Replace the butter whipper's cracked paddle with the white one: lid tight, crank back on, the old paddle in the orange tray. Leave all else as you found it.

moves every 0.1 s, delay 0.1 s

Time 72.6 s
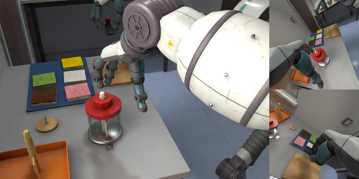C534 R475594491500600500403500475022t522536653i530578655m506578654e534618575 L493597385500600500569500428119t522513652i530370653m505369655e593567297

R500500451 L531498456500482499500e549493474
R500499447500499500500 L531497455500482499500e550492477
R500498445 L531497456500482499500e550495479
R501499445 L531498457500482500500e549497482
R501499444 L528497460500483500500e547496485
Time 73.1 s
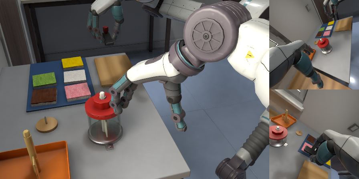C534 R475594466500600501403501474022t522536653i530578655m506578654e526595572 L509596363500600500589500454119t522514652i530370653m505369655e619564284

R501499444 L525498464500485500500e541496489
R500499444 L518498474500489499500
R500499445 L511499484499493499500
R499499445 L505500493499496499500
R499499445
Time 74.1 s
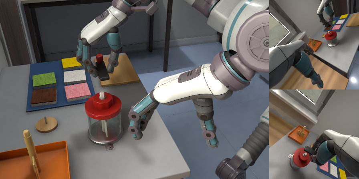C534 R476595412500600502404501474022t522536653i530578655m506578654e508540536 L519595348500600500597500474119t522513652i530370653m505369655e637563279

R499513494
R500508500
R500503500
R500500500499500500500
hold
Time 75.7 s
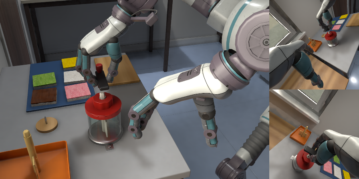C534 R476600409500600500404500474022t522536653i530578655m506578654e506539532 L518595348500600500597500474119t521513652i530370653m505369655e637563279

hold
hold
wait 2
R500501500
R500504500500499500500
R499509500t502511497i499494498
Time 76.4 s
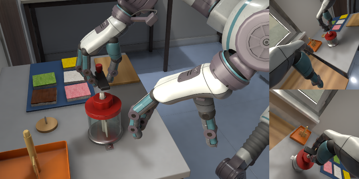C534 R476600409500600500404500474022t521536653i530577655m506578654e506539532 L518595348500600500597500474119t521513652i530370653m505369655e637563279

R499512500500498500500
R499512500
R500510500
R500508500
hold
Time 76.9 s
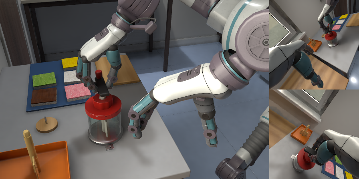C534 R475605409500600500404500471022t521536653i529578654m506578654e505541533 L518595348500600500597500474119t521513652i530370653m505369655e637563279

hold
hold
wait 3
R500503500
R500506500
R500507500
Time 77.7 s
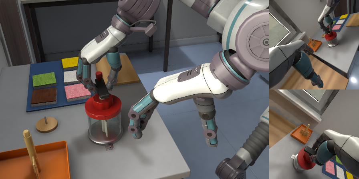C534 R475607409500600500404500472022t521536653i529578654m506578654e505541533 L518595348500600500597500474119t521513652i530370653m505369655e637563279

R500506500
R500504500
R500502500
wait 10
Rt500506499i500496499m500498499
R500500500t500501500i500499500m500499500
Rt500499500i500501500m500501500
R500500500
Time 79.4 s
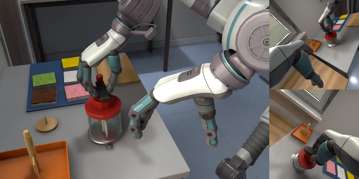C534 R475608409500600500404500472023t521535653i529578655m506578654e504542532 L519595348500600500597500474119t521513652i530370653m505369655e637563279

R500499500t500499500i500501500m500502500
R500498500i500501500
R500493500t500496500i500505500m500505500
R500485500t500492500i500509500m500508500e502498501
R500471500t500490500i500511500m500511500e504494501
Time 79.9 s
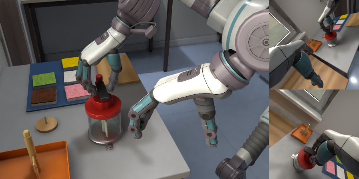C534 R475607409500600500404500471030t521532653i529582655m506583654e505541532 L518595348500600500597500474119t521513652i530370653m505369655e637563279

R500461501t500493500e507490502
R502458506i501504500e509490507
R503464515e510497514
R505475529e511511527
R506487543
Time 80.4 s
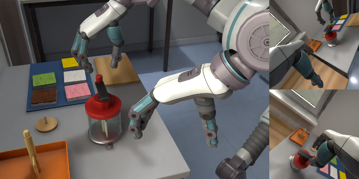C534 R476588413500600500404500471048t521524653i530592655m505592655e508538536 L519595348500600500597500474119t521513652i530370653m505369655e637562279

R507495552
R508498555
R509499556
R509499555
R508499552
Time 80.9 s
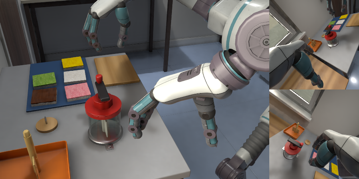C534 R480586439499600499404499471048t521524653i530592655m505592655e516557557 L518595348500600500597500474119t521513652i530370653m505369655e637563279

R507499547
R506499534
R504499521
R502500510
hold
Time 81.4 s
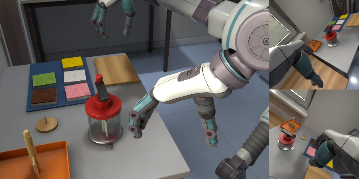C534 R483585457499600499404499471048t521524653i530592655m505592655e522580569 L518595348500600500597500474119t521513652i530370653m505369655e637563279

hold
hold
hold
hold
hold
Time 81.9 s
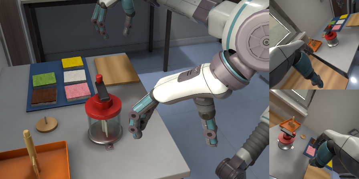C534 R484585458500600500404500471048t521524653i530592655m505592655e522581569 L518595348500600500597500474119t521513652i530370653m505369655e637563279

hold
hold
hold
hold
hold
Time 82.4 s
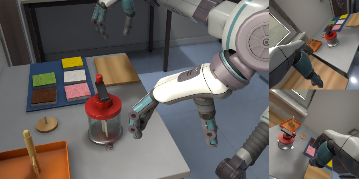C534 R484585458500600500404500471048t521524653i530592655m505592655e522581569 L518595348500600500597500474119t521513652i530370653m505369655e637563278

hold
hold
hold
hold
hold
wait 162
done
